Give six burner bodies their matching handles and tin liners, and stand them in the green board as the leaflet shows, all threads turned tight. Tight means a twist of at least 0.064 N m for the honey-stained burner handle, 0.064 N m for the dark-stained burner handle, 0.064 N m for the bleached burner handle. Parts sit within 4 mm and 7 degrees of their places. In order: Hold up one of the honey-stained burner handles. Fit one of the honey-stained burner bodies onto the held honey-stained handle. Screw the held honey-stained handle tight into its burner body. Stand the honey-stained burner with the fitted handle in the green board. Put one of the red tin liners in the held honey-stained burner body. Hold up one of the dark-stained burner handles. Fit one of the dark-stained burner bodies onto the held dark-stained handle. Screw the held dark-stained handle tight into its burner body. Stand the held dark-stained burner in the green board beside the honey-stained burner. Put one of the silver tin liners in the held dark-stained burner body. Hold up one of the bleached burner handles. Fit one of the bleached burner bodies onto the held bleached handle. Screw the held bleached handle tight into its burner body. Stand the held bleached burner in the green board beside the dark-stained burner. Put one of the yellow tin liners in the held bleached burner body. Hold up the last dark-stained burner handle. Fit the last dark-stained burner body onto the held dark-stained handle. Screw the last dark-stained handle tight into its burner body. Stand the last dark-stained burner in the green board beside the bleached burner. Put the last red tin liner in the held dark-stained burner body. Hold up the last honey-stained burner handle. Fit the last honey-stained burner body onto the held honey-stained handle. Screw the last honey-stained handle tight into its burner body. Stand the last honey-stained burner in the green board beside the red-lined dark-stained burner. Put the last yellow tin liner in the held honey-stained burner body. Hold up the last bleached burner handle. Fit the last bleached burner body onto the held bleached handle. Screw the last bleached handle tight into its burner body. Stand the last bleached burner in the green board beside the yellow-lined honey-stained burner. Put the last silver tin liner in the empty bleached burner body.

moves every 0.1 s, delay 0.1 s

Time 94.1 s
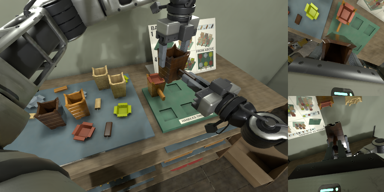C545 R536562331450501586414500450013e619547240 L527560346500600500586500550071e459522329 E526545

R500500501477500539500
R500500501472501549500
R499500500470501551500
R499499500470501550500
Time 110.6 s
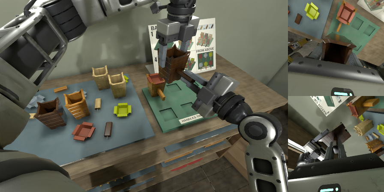C545 R535562332449502586456585472013e568603226 L527561346500600500586500551071e459522329 E526545

R499500500488500520500
hold
hold
hold
R499500500500499500521
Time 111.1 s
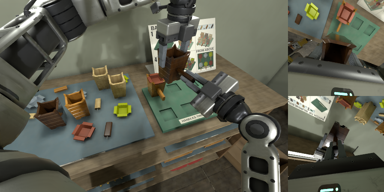C545 R535562332449502586435564460013e559604226 L527561346500600501586500551071e459522329 E526545

hold
hold
hold
R501500500507500488500
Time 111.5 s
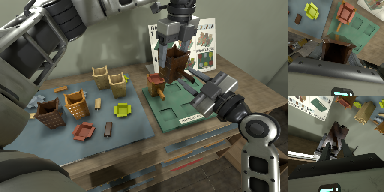C545 R535562332449502586435564460034e559604227 L527560346500600500586500550071e459522329 E526545

R500500500519500468500
R500500500528499453500
R500500500531499448500
R501500500531499448500
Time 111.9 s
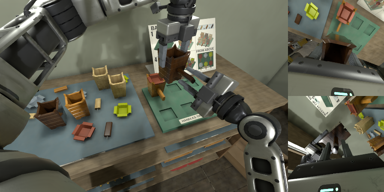C545 R535562332449502586467592479034e569603226 L527560346500600500586500550071e459522329 E526545

R500499499531498448500
R500500499531498448500
R500500500531499448500
R500500500531499449500
